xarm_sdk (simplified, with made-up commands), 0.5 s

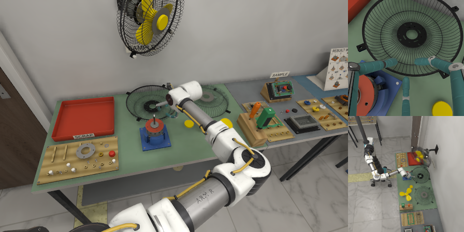R 716 -365 912, 50 31 -81, 18 -95 -25, 40, tips 0 -27 200, 23 13 200, -23 13 199. Base. Camera 9 -314 1601, 69 -10 -72, -9 -99 6
arm.set_servo_cartesian([716.5, -365.2, 911.6, -162.6, -31.9, 1.5])
arm.set_gripper_position(194)
arm.move_thumb(0.0, -26.6, 199.7)
arm.move_index(23.0, 12.9, 199.6)
arm.move_middle(-22.8, 13.2, 199.5)
base.move(0.0, 0.0, 0.0)

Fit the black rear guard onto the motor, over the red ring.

arm.set_servo_cartesian([723.7, -391.7, 896.0, -158.1, -33.0, -4.9])
arm.set_gripper_position(195)
arm.move_thumb(0.0, -27.0, 199.2)
arm.move_index(22.6, 12.9, 199.8)
arm.move_middle(-22.2, 13.1, 199.5)
base.move(0.0, -0.1, 0.0)
